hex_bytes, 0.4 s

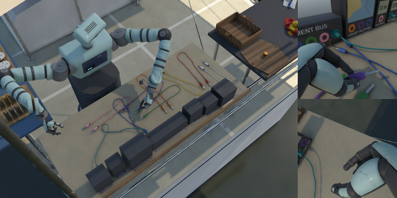R -546 1406 705, 86 50 -5, -44 71 -55, 18, tips 13 18 105, 13 61 105, 5 37 62. L -98 1567 944, -65 73 -23, -34 0 94, 3, tips 13 -28 104, 14 -50 105, 6 -38 53. Base. Camera 1628, -3 84 54, 100 3 0

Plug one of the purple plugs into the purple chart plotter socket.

81783C80180C7FA814C4B80080080080080080080080080080E7D98187F27F27F2FFF8008008008008008008008008009B65F1800
